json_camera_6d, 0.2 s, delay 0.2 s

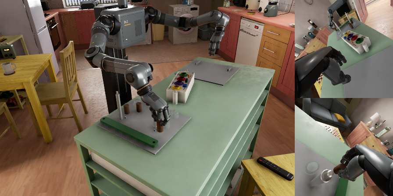R 54 95 919, 6 87 49, 78 27 -57, 23, tips 16 26 124, 25 65 124, 6 65 124, -13 40 60. L 443 -310 1437, 5 87 49, 48 -45 75, 43, tips 16 -17 124, 26 -76 125, 6 -76 124, -13 -40 66. Base. Camera 1512, -5 -87 -49
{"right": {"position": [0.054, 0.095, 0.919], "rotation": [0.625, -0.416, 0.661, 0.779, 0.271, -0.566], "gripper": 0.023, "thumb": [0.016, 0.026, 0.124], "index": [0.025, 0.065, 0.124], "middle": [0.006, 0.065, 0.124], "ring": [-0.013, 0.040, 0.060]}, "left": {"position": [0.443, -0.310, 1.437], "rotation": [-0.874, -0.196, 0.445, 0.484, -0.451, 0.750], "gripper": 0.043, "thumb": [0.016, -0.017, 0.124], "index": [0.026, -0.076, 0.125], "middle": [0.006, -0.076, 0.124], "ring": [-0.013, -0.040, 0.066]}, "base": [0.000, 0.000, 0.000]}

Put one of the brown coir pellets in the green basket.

{"right": {"position": [0.076, 0.003, 0.924], "rotation": [0.546, -0.442, 0.712, 0.836, 0.234, -0.496], "gripper": 0.008, "thumb": [0.018, 0.036, 0.121], "index": [0.025, 0.060, 0.123], "middle": [0.006, 0.061, 0.123], "ring": [-0.013, 0.041, 0.057]}, "left": {"position": [0.443, -0.310, 1.438], "rotation": [-0.874, -0.196, 0.445, 0.483, -0.450, 0.751], "gripper": 0.043, "thumb": [0.016, -0.017, 0.124], "index": [0.027, -0.076, 0.125], "middle": [0.006, -0.076, 0.124], "ring": [-0.013, -0.040, 0.066]}, "base": [0.000, 0.000, 0.000]}
